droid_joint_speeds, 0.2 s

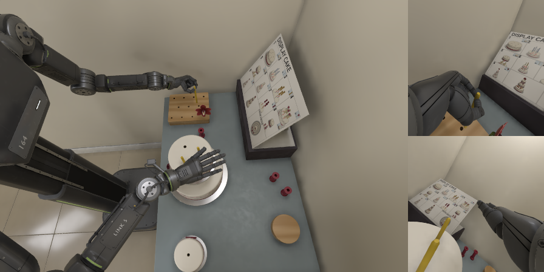R joints 38 43 -67 105 -12 -33 84, 561 -83 320, 44 37 -82, 83 18 53, 24, tips 46 87 63, 23 120 81, 4 128 86, -15 122 82, -34 103 71. L joints -4 19 2 87 -5 -24 94, 546 346 202, 70 -40 -59, -49 -87 0, 0, tips 14 -29 90, 16 -45 92, 6 -38 53, -8 -35 48, -17 -32 45. Torso joints 927. Base. Camera 597 -308 953, -3 46 -89, 100 -7 -7

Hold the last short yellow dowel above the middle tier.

[0.00, 0.00, 0.00, 0.00, 0.00, 0.00, 0.00, 0.69, 0.000, 0.000, 0.000, 0.000, 0.000, 0.000, 0.000, 0.000, 0.000, 0.000, 0.000, 0.000, 0.000, 0.000, 0.000, -0.14, 0.32, -0.26, 0.83, 0.40, -0.56, -0.12, 1.00, 0.000, 0.000, 0.000, 0.000, 0.000, 0.000, 0.000, 0.000, 0.000, 0.000, 0.000, 0.000, 0.000, 0.000, 0.000, 0.000, 0.000, 0.000, 0.00]
